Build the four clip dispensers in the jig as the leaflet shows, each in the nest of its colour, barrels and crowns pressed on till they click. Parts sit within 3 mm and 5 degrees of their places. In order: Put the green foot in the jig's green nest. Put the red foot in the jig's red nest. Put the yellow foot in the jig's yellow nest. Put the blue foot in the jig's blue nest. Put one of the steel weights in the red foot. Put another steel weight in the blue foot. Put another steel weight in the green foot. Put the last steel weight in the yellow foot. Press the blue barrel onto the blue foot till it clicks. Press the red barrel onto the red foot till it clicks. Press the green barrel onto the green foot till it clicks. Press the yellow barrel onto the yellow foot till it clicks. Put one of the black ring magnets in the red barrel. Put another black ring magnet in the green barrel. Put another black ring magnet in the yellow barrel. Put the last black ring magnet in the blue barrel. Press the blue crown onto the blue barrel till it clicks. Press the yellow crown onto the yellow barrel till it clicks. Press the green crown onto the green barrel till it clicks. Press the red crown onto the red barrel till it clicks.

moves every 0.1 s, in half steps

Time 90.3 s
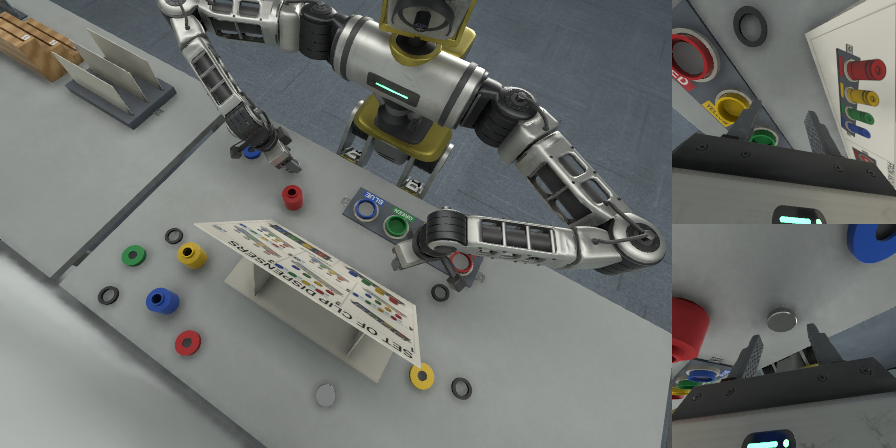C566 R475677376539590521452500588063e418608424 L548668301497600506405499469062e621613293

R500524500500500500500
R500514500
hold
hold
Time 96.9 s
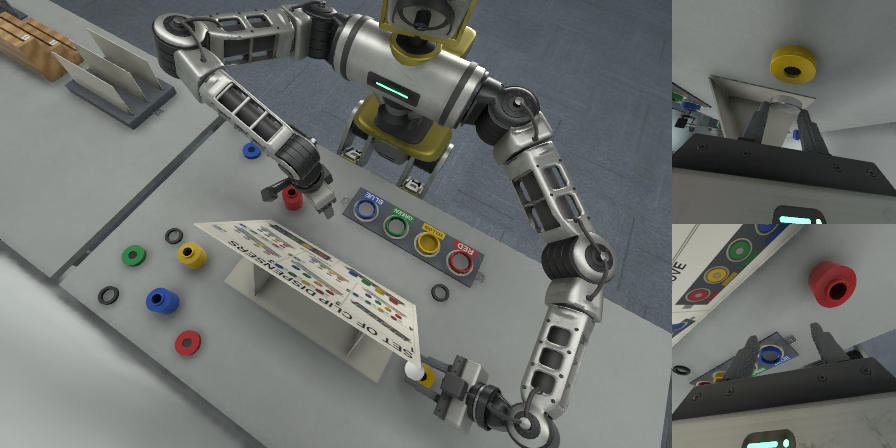C566 R492662336515598511440501580072e433593376 L547670247439570538446500416040e611624289

R388494519491492514500 L580488576502528500500
R388496517491492512500 L570488584500528500500
R386496515491492512500 L561488590500528500500
R386496509491492512500 L551488599502530500500
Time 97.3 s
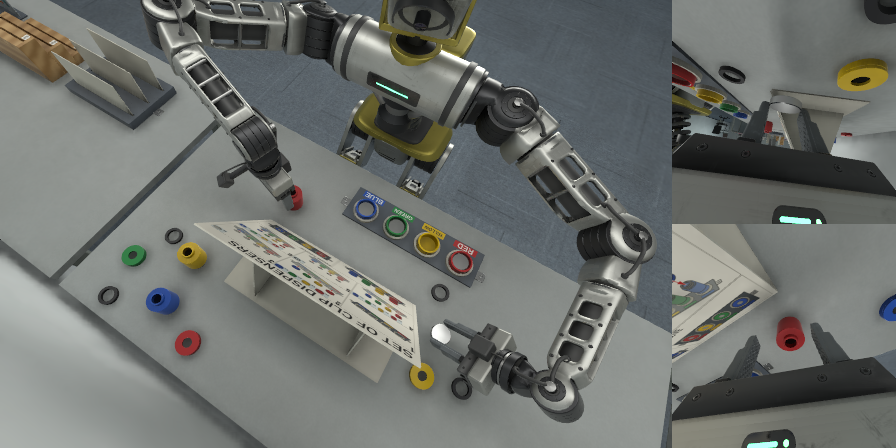C566 R468661340506600504435501576072e424593394 L562667266448570550430499428040e627620297

R387498501491492512500e480502563 L539488604502530500500
R388500489489492514500 L527490606502528500500
R390498477489492514500 L514490607502528500500
R394500461489492512500 L502490609502528498500
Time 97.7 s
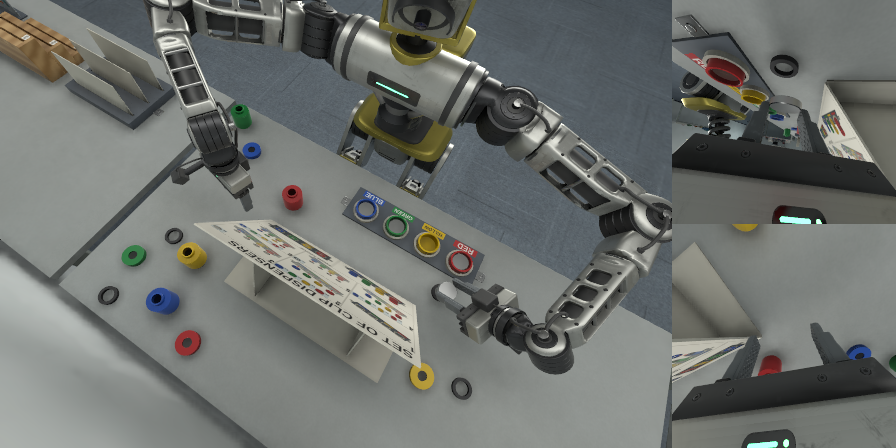C566 R446660337498600497431501573072e421595405 L567665286458570559418500442040e638617305

R401500444489492512500 L494492607500528498500
R413500426487492514500 L488494606500528500500
R424500412487490514500e510502451 L486496603502528500500
R434502404487490512500e517498438 L487502589502524500500
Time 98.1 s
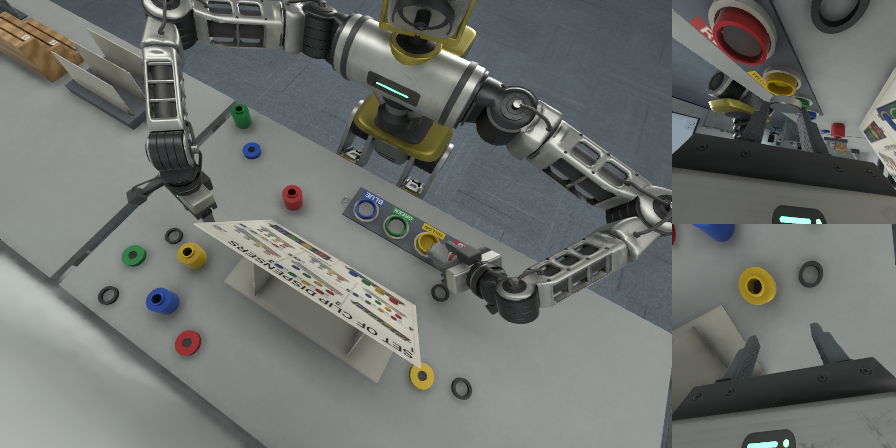C566 R425660320489599488426500567072e421597400 L564664311474570567407500463040e642616309

R443502400487492512500 L490508567502516500500
R453500394487492512500 L494510540502508500500
R458500391487492512500 L496508518
R464502388486492509500 L499506506
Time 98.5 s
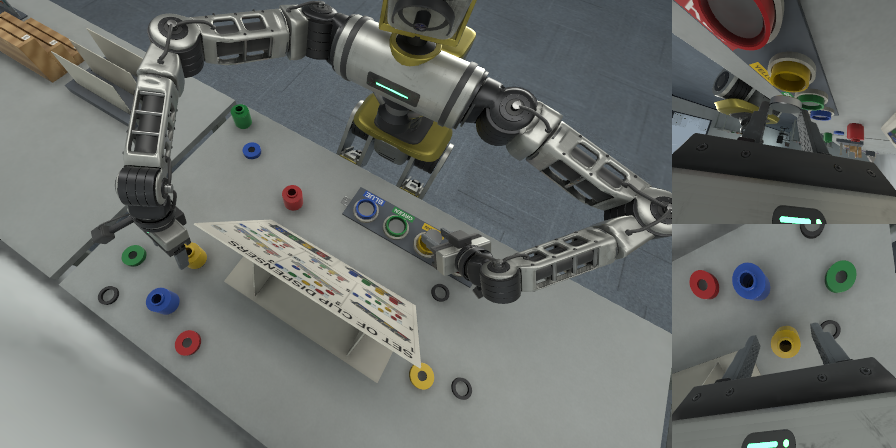C566 R414661298482596479422499563072e427599384 L563666318477569568405500468040e642616308

R470502389486492509500
R479502404488494508500
R488502422491496506500
R494502450493498505500
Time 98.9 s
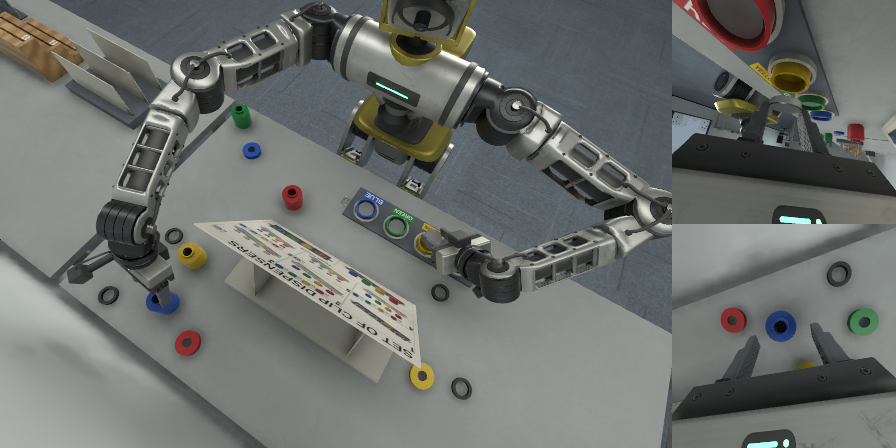C566 R409661280479593471419500559072e438605367 L563666318477569568405501468040e642617309

R500500473
R501500488
hold
hold
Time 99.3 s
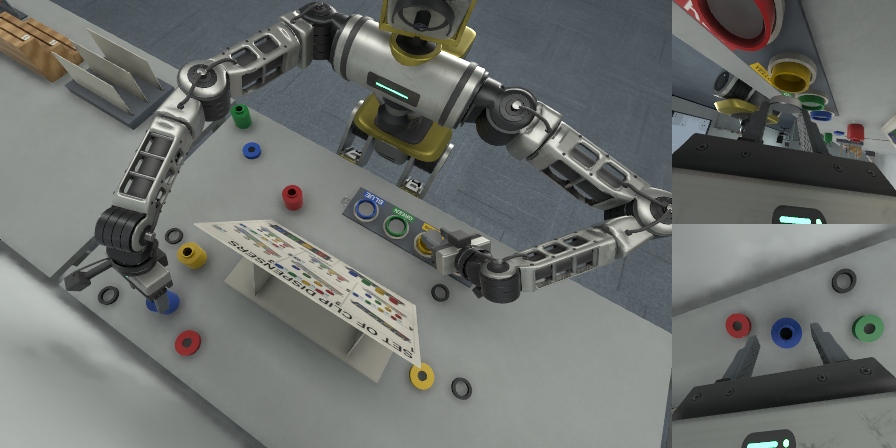C566 R409661278478593470419500559072e441606364 L563666318477569568405501468040e642617309

hold
hold
R500524500 L500514498
R500548502498500502500 L499528496500500502500
R500558502 L498530498
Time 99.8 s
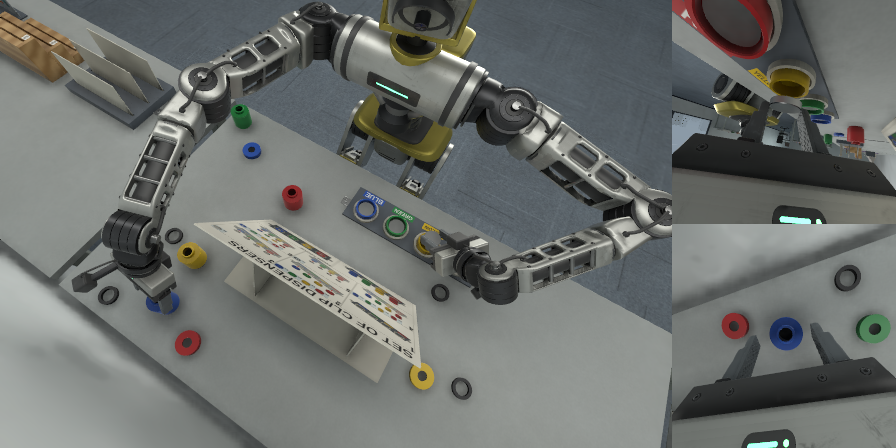C566 R409666278478593470419500559072e440608364 L563669318477569568405500468040e641617308

R500548500500500500500 L500524500
R500532498 L500518500
R502516498 L500512498
R500504502 L500506500
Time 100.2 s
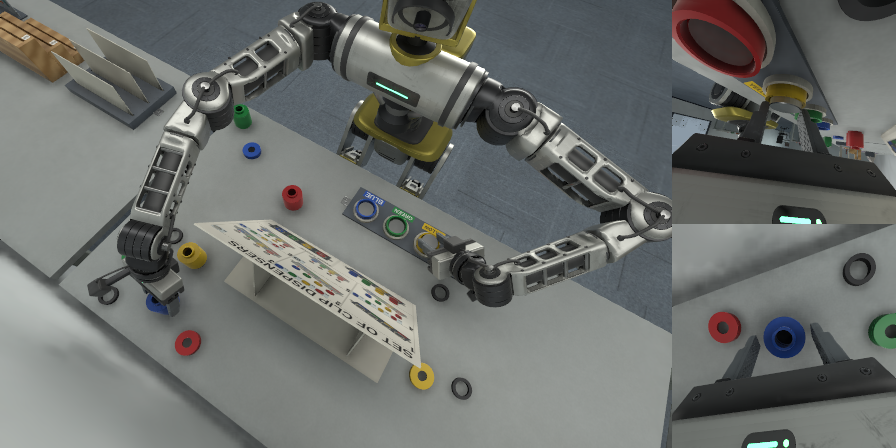C566 R409674278478593470419500559072e441612363 L563673318477569568405500468040e641618308

R500502502
hold
hold
R500500500500500500460 L500498500500500500515
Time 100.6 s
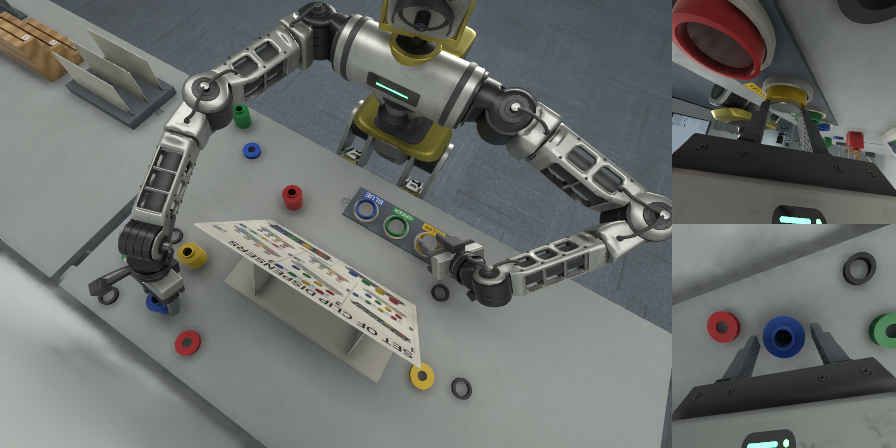C566 R409674278478593470419500559072e441612364 L563674318477569568405500468043e641618308

R500500500500500500460
R500500500500500500460 L500500500
R500500500500500500490
R500494502500500500490 L500496500
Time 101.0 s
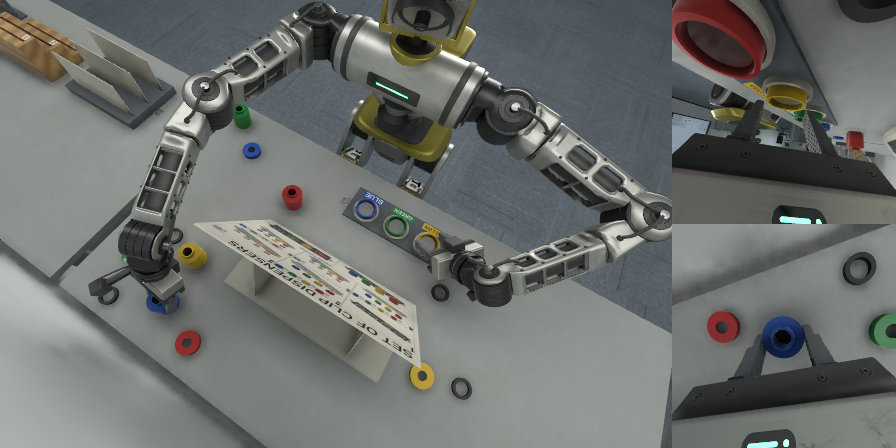C566 R409674278478593470419500559051e441612364 L563674318477569568405500468055e641618308

R502474509500498500490 L496476501498500500500
R504450521 L487450503496500499500
R507434544498494502500 L471432510494500499500
R513430566498490502500 L460424514493502496500e482488478
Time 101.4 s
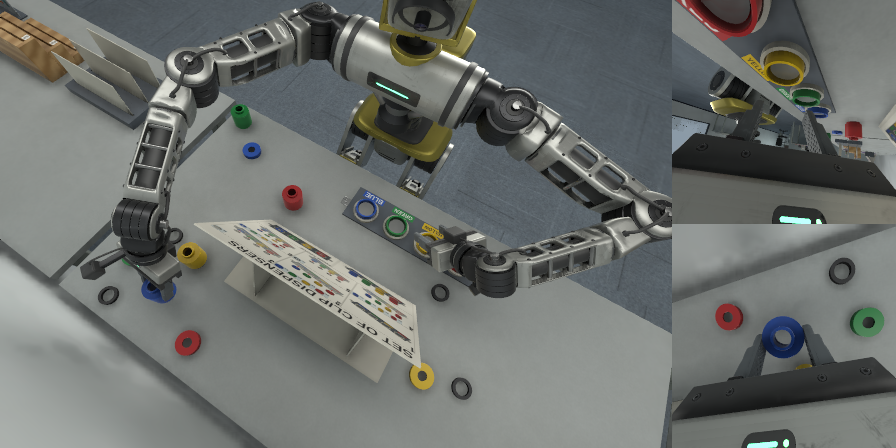C566 R410665283477592468418500557051e434605371 L560664319477571566405499468055e640617307

R519436584498486500500 L460428514495502497500
R528444590498484500500 L467442511496500499500
R540458592500482500500e463468598 L478464510498500500500
R550470594502478498500e472478592 L489480504498500500500
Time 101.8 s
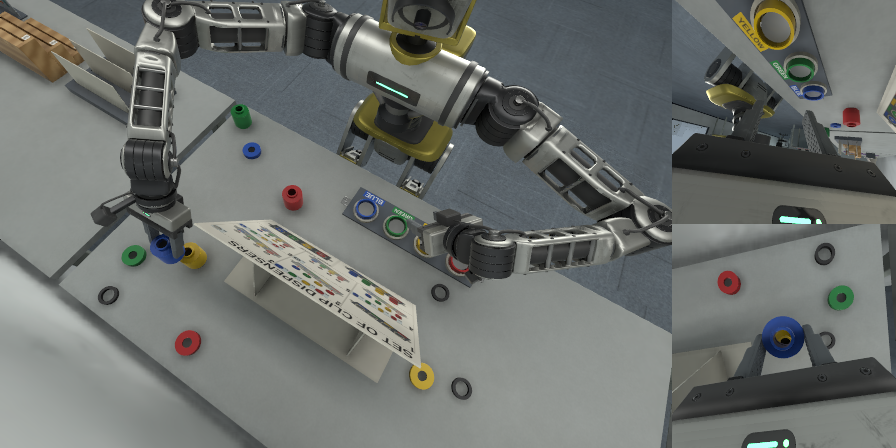C566 R417652304481591464411500546051e423596393 L553651322479574563405500468055e635615302

R560484592505476497500e479488588 L496492501
R569492590505474497500
R576496586504474499500
R581496581504472499500
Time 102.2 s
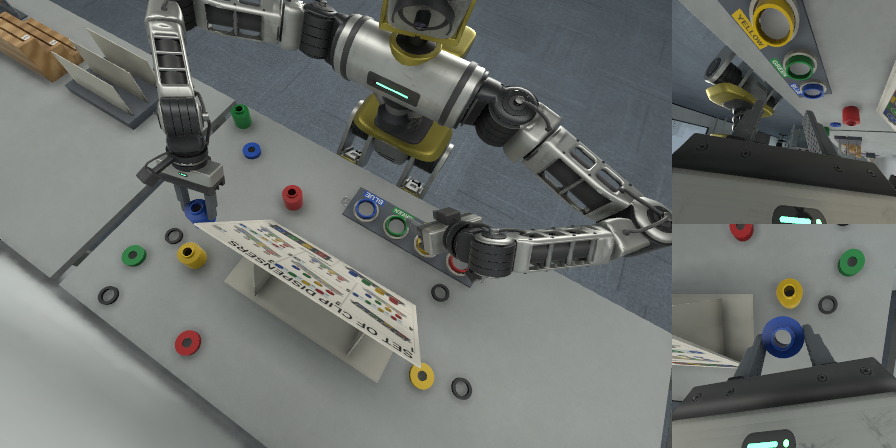C566 R433650324489592463404500528051e420595412 L552651322479574563405500468055e635615302

R587494572504468499500
R595494563504466499500
R602498550502466498500e503490515
R609502537502464498500
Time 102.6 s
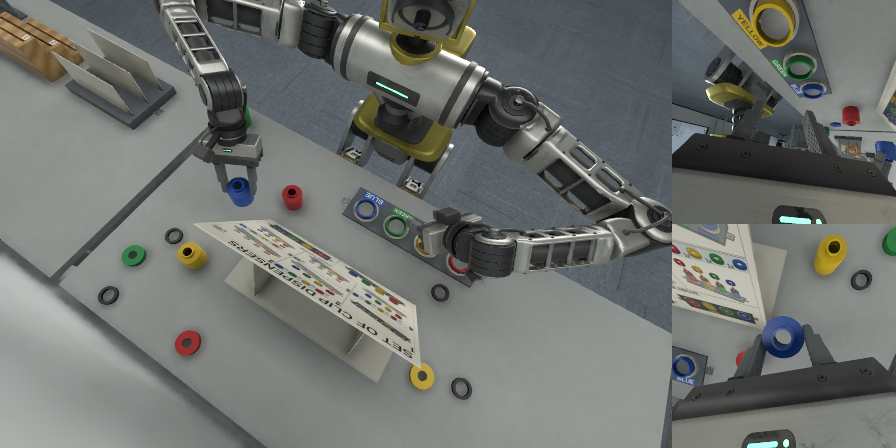C566 R453649336498593463400499504051e420595420 L552651322479574563405500468055e635615302

R613504524502462500500
R616506514500460500500
R615508508500460498500
R614510504500462498500
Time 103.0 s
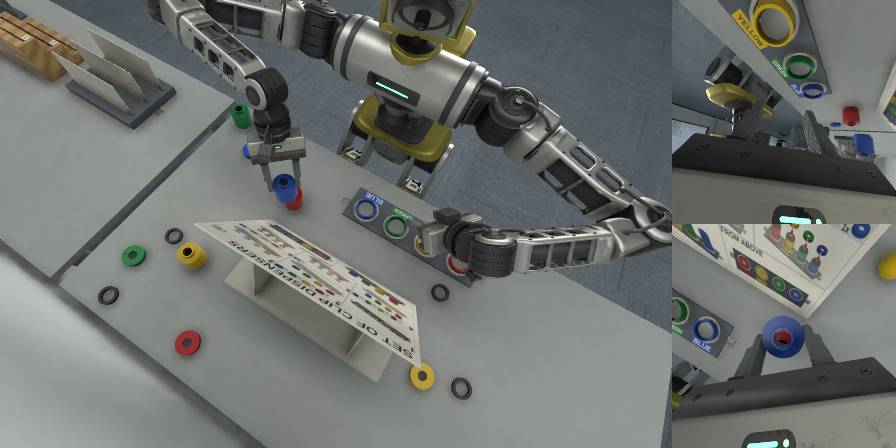C566 R478651339508593465403499475051e421592410 L552651322479574563405500468055e635615302

R612512501500462498500e522478415
R612514501498462498500e529480412
R608516502498462500500e536488407
R605518504500460500500e542496407
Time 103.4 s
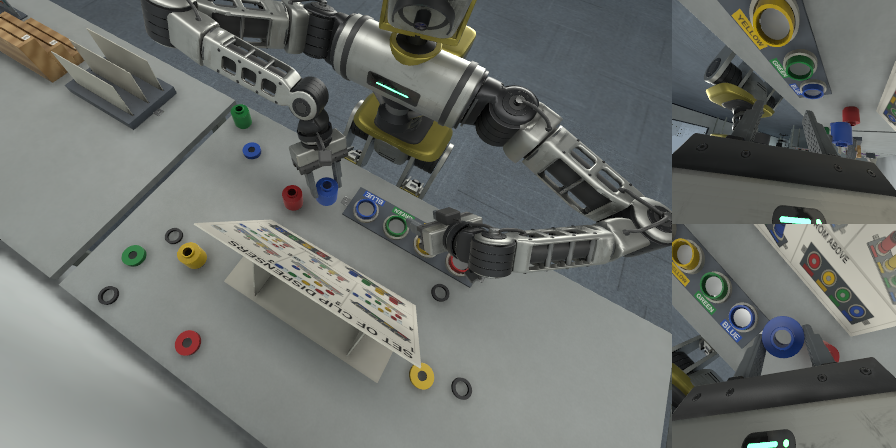C566 R502654339518593468414499449051e427588390 L552651322479574563405500468055e635615302

R604520503500460498500e550500410
R599522505498462498500
R585524504498468498500
R567526504500476498500
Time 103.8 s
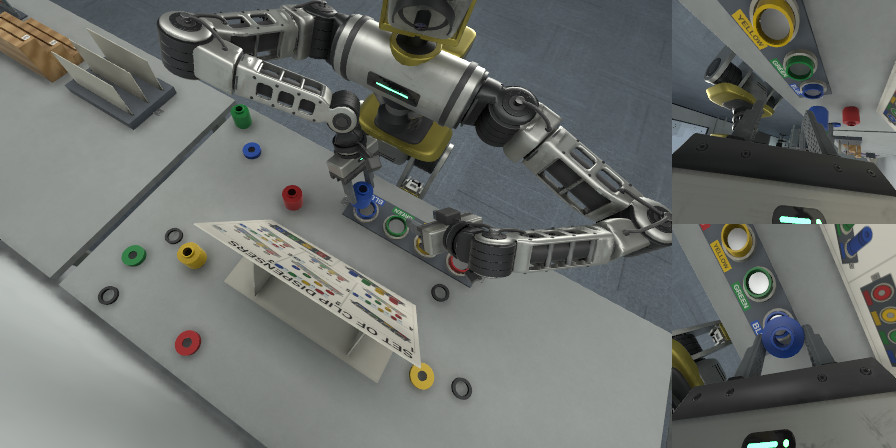C566 R522659340527593474431500428051e438589372 L553651322479574563405500468055e635616302

R538522502500486500500
R514514501500494500500
R502506500
R500502500
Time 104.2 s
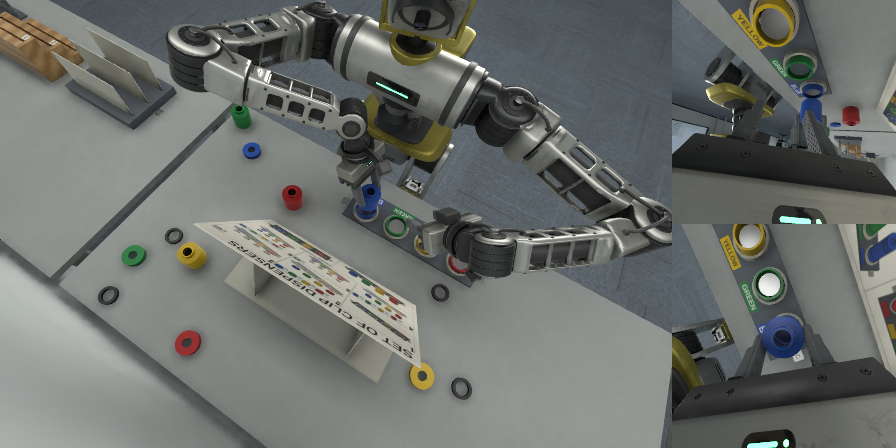C566 R525662341528593475434500425051e442591367 L552651322479574563405500468055e635615302

hold
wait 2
R500512498
R500522498
R500524498
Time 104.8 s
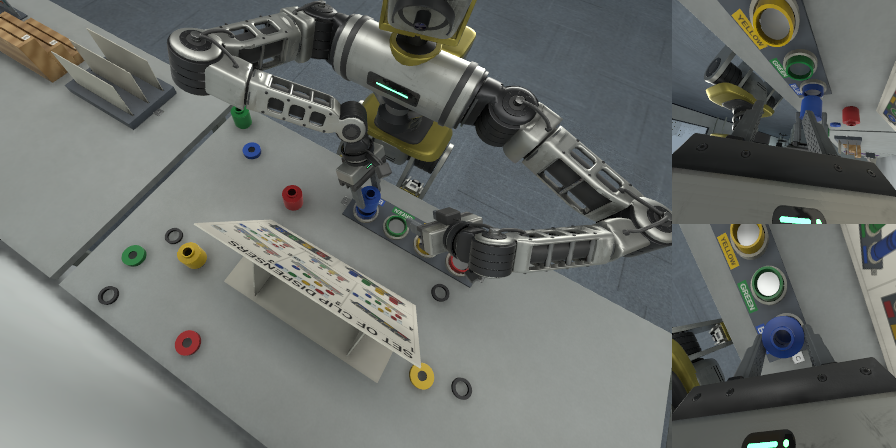C566 R525663340528593475434500425051e442593366 L553651322479574563405500468055e635616302

R500520498
R500518500
R500516500
R500516500
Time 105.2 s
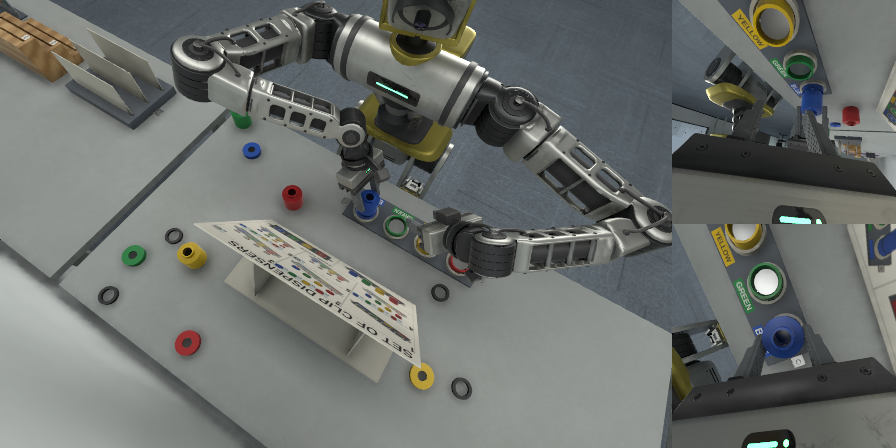C566 R526667340528593475434500425051e442595365 L552651322479574563405500468055e635615302

R500520500500500500500
R500526500
R500528498
R500524500
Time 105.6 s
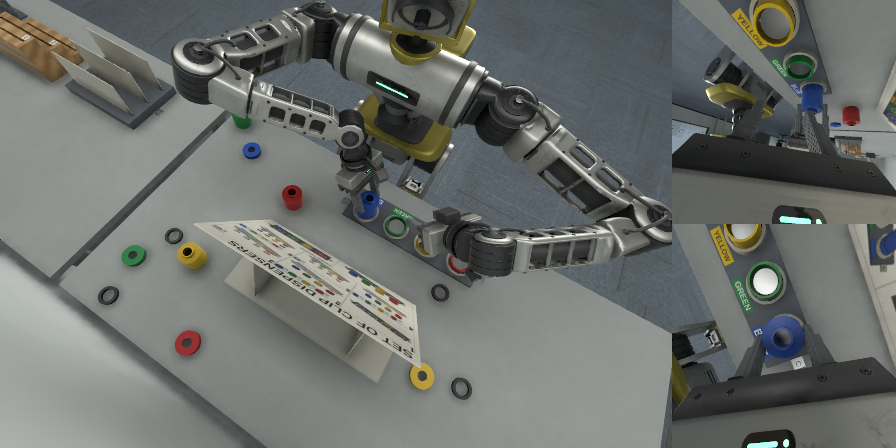C566 R526669340529592474434499425051e442597365 L552651322479574563405500468055e635615302

hold
R500524500504500503500
hold
R500522500
R500514500
R500504500504500503514
hold
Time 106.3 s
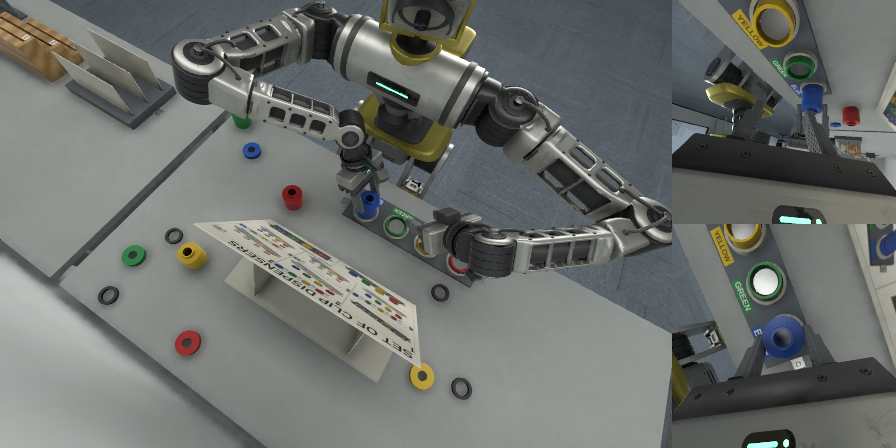C566 R526669340529592474434499425051e442597365 L553651322479574563405500468055e635616302

R500504500
hold
hold
hold
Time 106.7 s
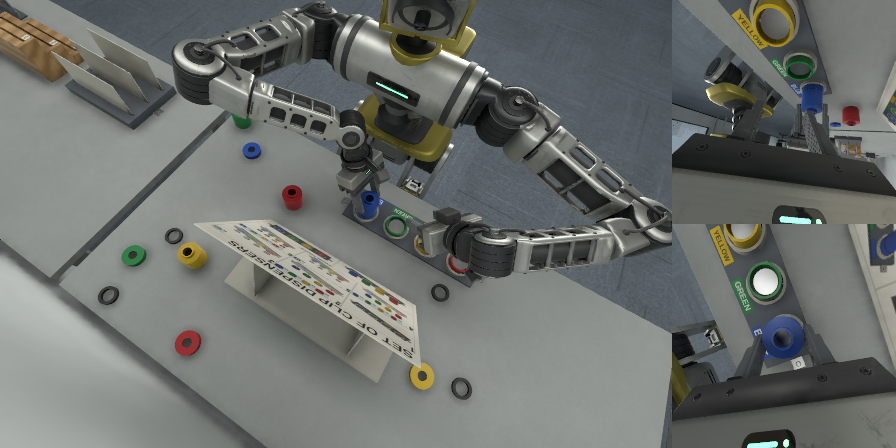C566 R526669340528592474434499425064e442596364 L552651322479574563405500468055e635616302

R500502500
hold
R500494500
R500472500
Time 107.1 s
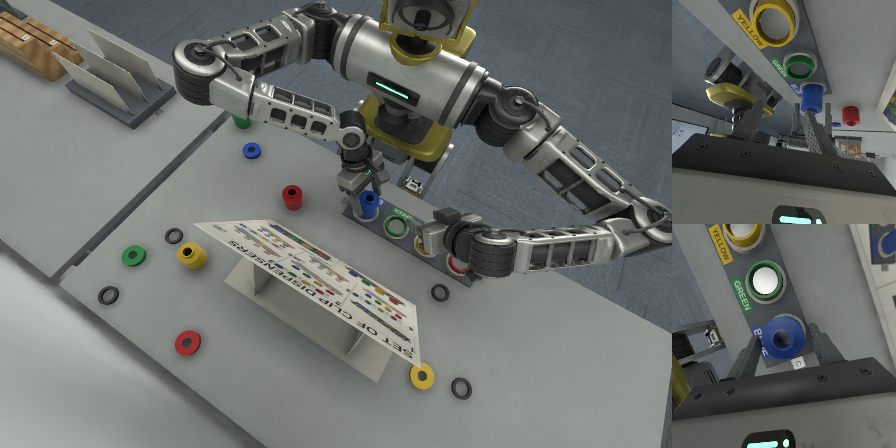C566 R526669340528593475434499425065e442596364 L552651322479574563405500468055e635615302

R496448501500502500500e499462516
R472448504504514503500e486456530
R447462507507526506507e475466542
R429480507507534506500e467478550
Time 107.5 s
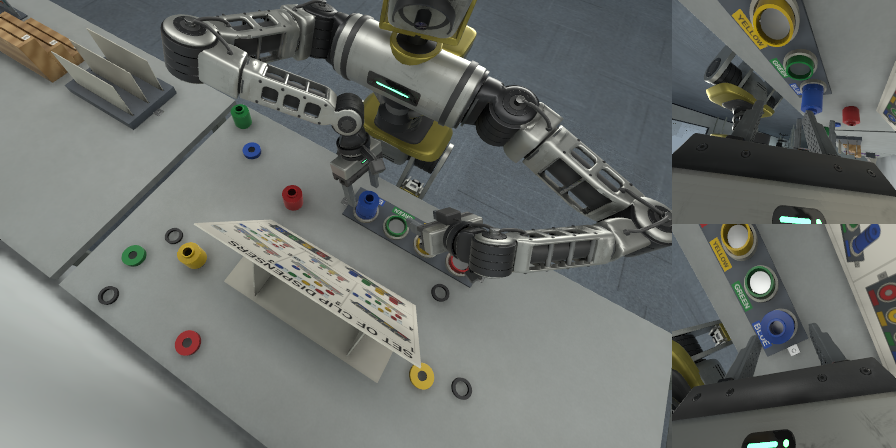C566 R520659341523594474427500432072e439588370 L553651322479574563405500468055e635615302

R422494510507536506500
R420502512509536506500
R420502512511536506500
R419502514511538506500
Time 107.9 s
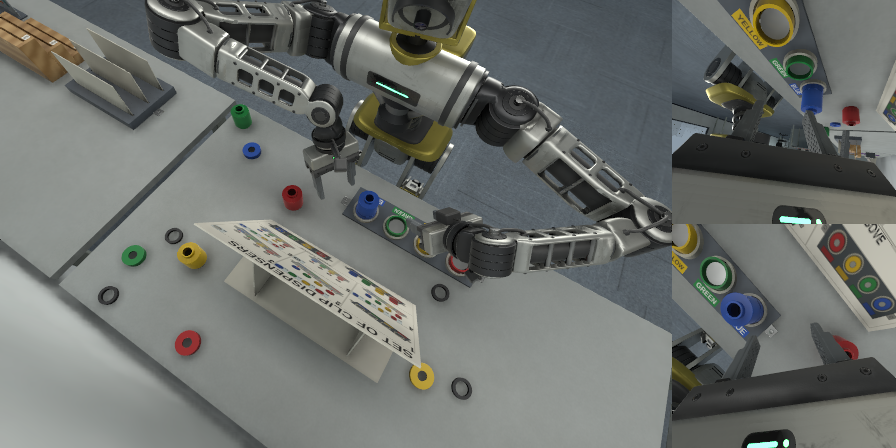C566 R503658343513596475411500454072e431587383 L552651322479574563405500468055e635615302

R421504516509538504500 L496502501500500500517
R421504518509536504500 L476504507496500497500
R422504522511536504500e477502563 L452508516491500496500
R422504522512538502500e478502565 L428510524487500495500
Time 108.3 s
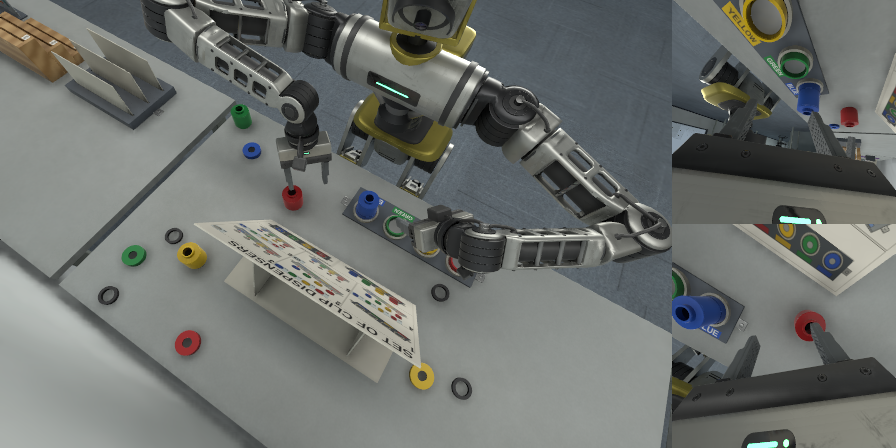C566 R486659347504598481402500481072e425589396 L547652323480577561405500468072e630617298

R423502525510538502500 L412512528485500495500
R425502527510536500500 L404514529483500494500
R426504529512536501500 L404514531482498496500
R426504529512536501500 L406514531482498496500e384492467
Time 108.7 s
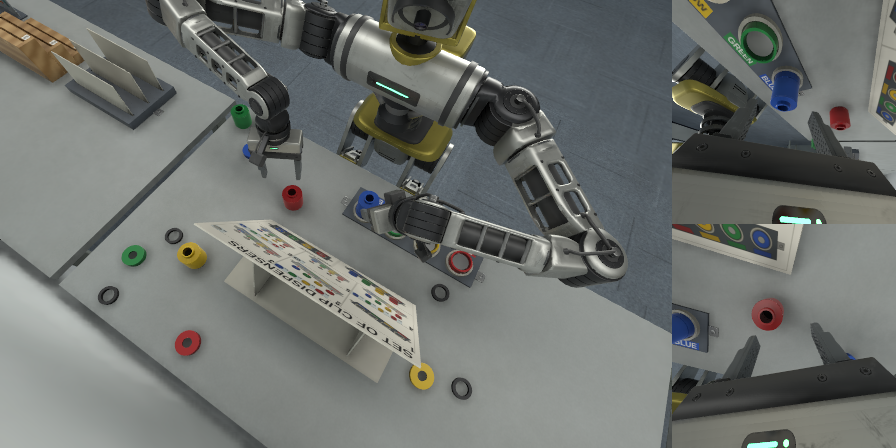C566 R469659353499599488400500509072e421592411 L527655330483584551405500468072e607619287

R428504532511536498500 L406514529483500494500e378484476
R431502537509536498500e498516567 L404512529483500494500
R432502541511538498500 L404512529482498496500
R437502546511538498500 L406512529482498496500
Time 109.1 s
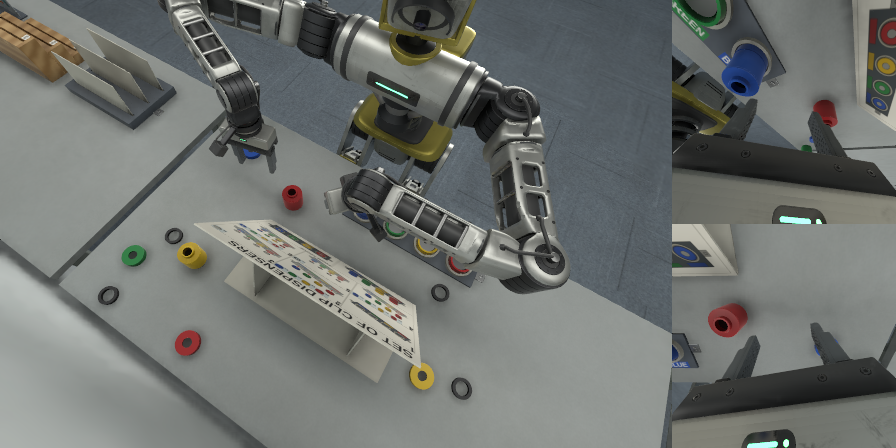C566 R454660361499600496407500536072e420596426 L507657336487591540405500468072e579615285

R442504551511536496500 L404514529483500494500
R449504559509536494500 L404512529485500495500
R456502562509536494500 L408512528484500497500
R468502555507530495500 L421510524484500497500
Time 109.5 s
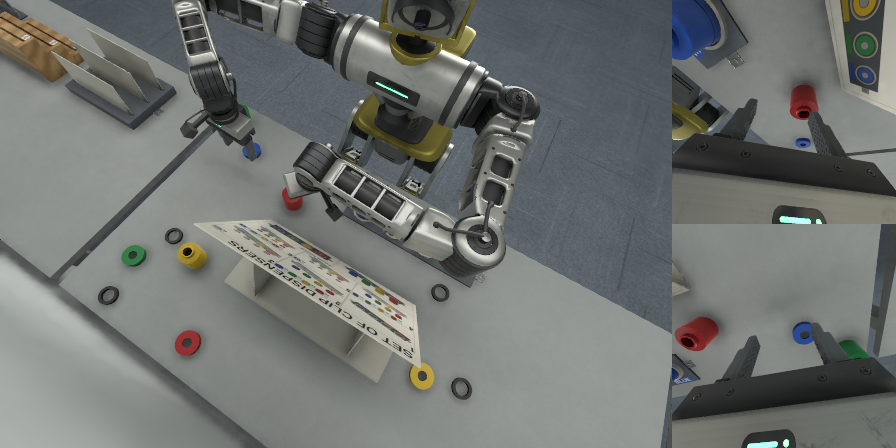C566 R443661373503600503420501560072e422604441 L486660343491595529405501468072e554612292

R478502544505524497500 L439508518488500498500
R488502528504514499500 L461506510
R495500513502508500500 L481504504496500501500
R499500504
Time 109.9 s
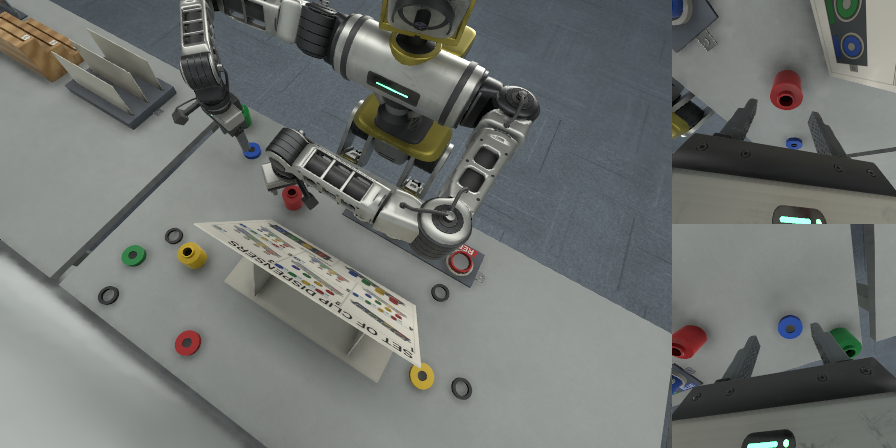C566 R440661380506600505428501570072e425608448 L477662346492597523405500468072e544610298

R500500502 L498500500
hold
hold
hold
L502524500502500498500
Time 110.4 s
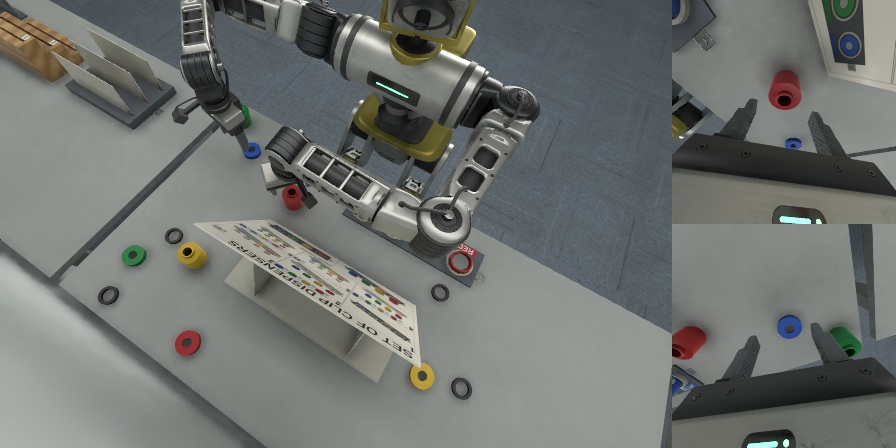C566 R439661380505600505428500570072e425608449 L477662346492597522405500468072e544610298

L502548500
L500554498
L500546500
L500532500
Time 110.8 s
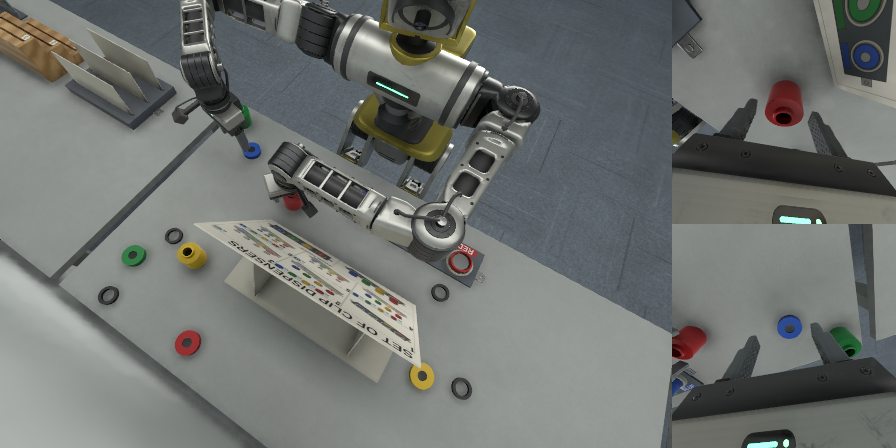C566 R439661380505600505428500570072e425608449 L477672346493597524405501468072e544616298

L500518500
hold
hold
L500498500500498500460
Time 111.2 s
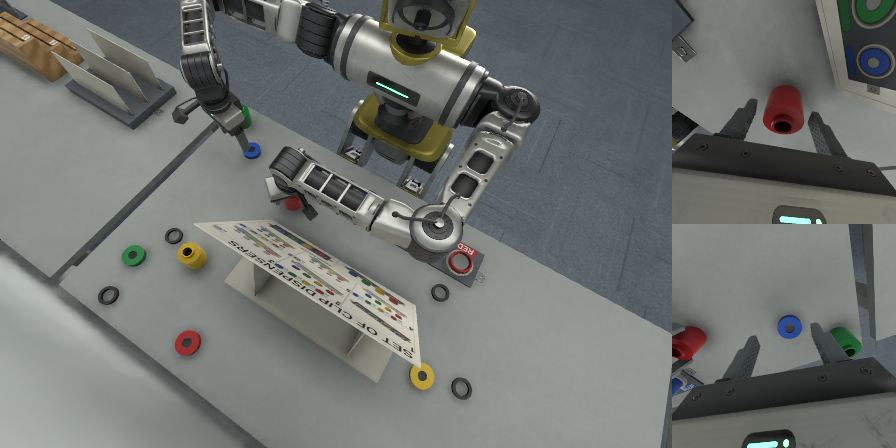C566 R439661380505600505428500570072e425608449 L477674346493597523405501468072e544617298

L500500500500498500460
L500500500500500500460
L500500500500502500490
R500500502 L502496498500500500490
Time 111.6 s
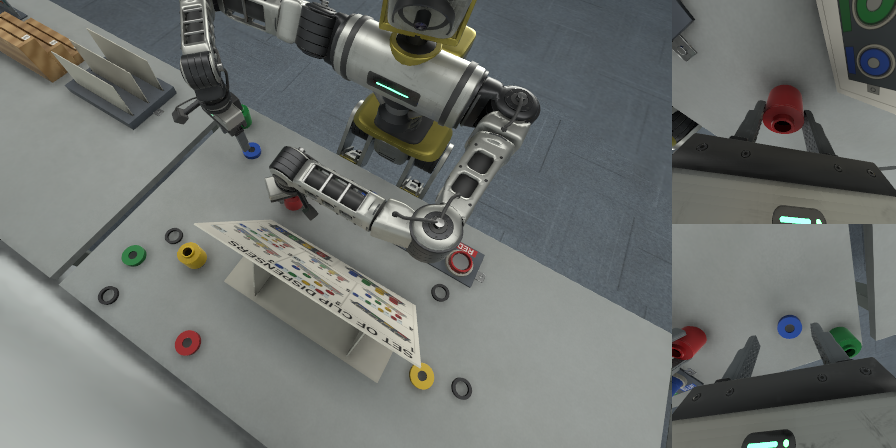C566 R439661380505600505428500570072e425608449 L477674346493597523405501468051e544617298

R497500516502508498500 L510482492500500500490
R495500532505516497500 L525466481
R495500544505524495500 L551466462
R493500554505530495500 L575476444
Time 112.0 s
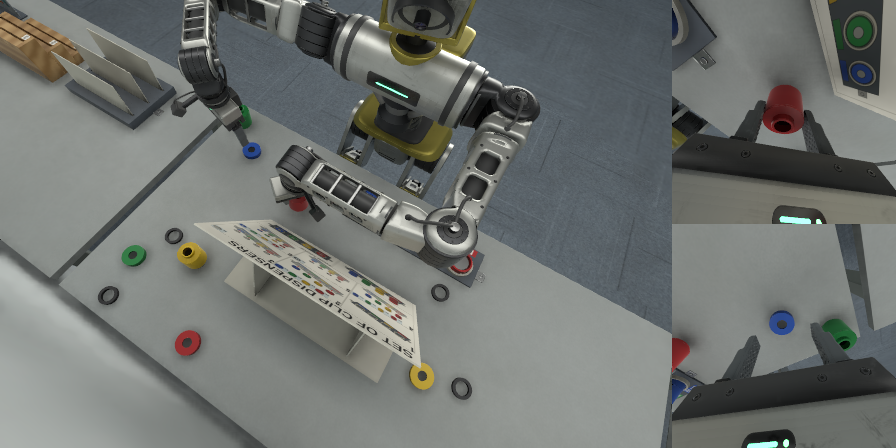C566 R439661386508599507436500577072e427612454 L483669341493597523405500468051e550614294

R492500558506532493500 L585484436
R490502559506532493500 L587488439
R490502557506532493500 L590490443
R492502558506532493500 L593492446
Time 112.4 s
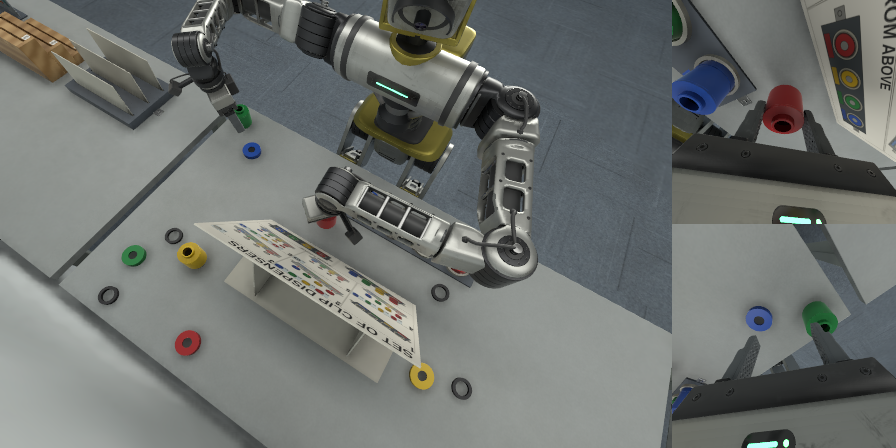C566 R437661399515599507457500590072e436620465 L502666328492597523405500468051e572613286

R492500558504532493500e546520544 L597492449
R492500556504532493500e546504544 L598490453e611490499
R494500548504526493500e539494537 L599490458e611488507
R495500536501520494500e531490527 L599490459
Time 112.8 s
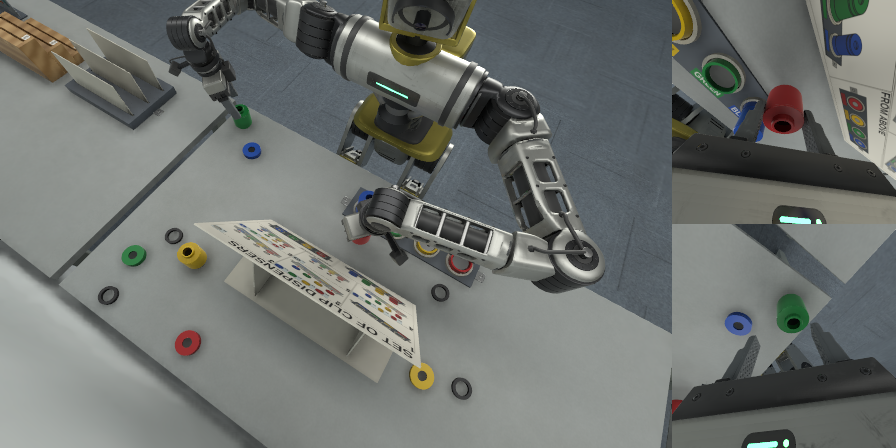C566 R435661411522597505478500598072e446622475 L523664318492597523405500468051e596612285

R495500522501512496500e518488514 L600490462
R498500512502506498500e508488510 L601490466
L602490471
L604490473
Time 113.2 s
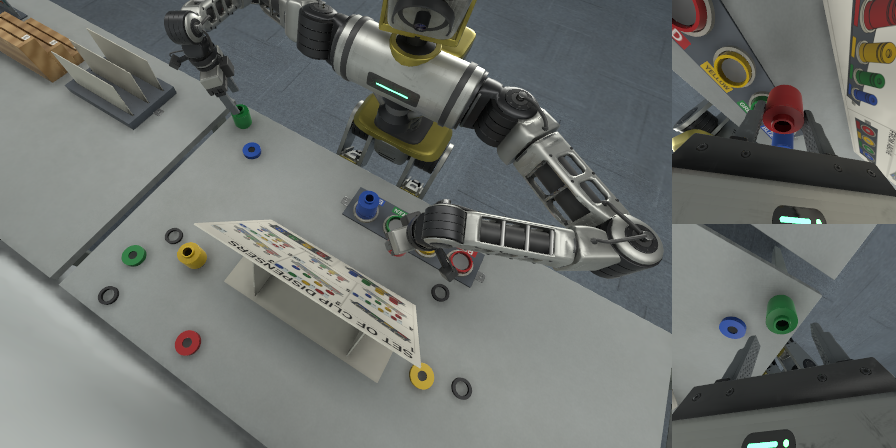C566 R435661414525597505485499599072e448620477 L545661310492597523405500468051e621611293

L605490477
L606492483
L607492488
L604494489
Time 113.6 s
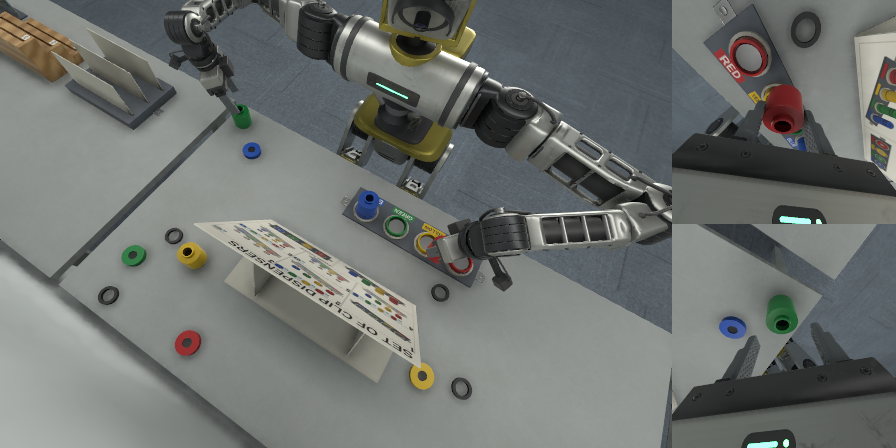C566 R434661414525597505484499599072e448620477 L568659306492597523405500468051e642611309

L590502492
L567508494
L540510496
L517510497
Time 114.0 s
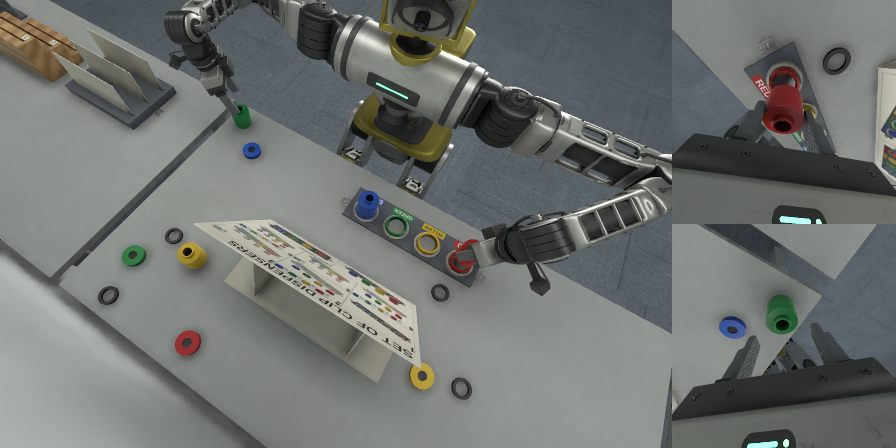C566 R434661414524597505484499599072e448620477 L582660305492597524405500468051e652611323

L504506499
hold
L500500500
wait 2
R502526498498500502500e509488508 L500514500500498502500
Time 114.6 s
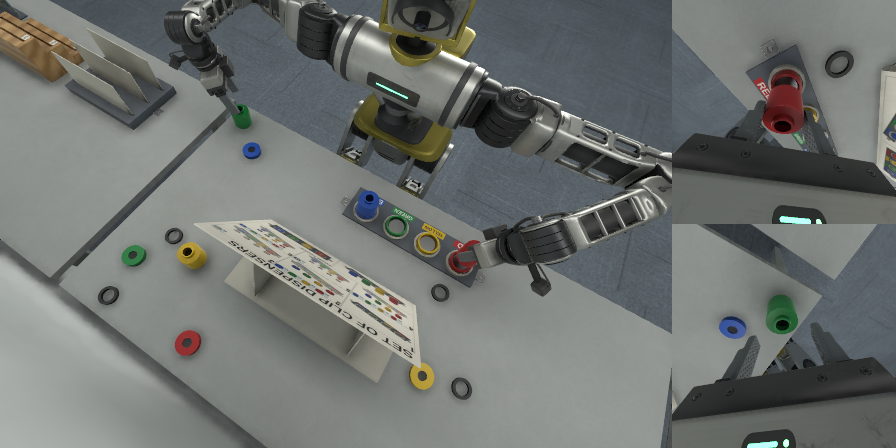C566 R434661414524597505484499599072e448620477 L583661305493597523405501468051e652611323

R504550499e512484511 L500526500
R504556501e507488506 L500528500e502502502
R500548498 L500522498
R500532500 L500518498
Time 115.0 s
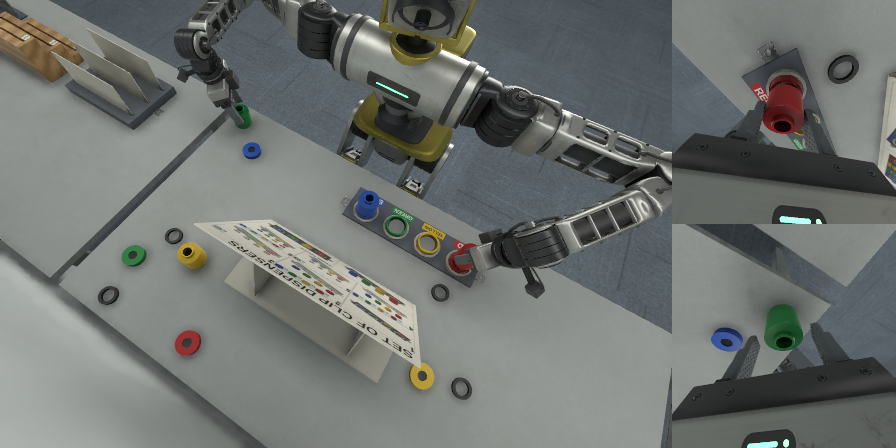C566 R435672413524597504484500599072e449617478 L583667305492597523405500467051e652611324

R500516500 L500516500
L500516502
L500520502
L500526502
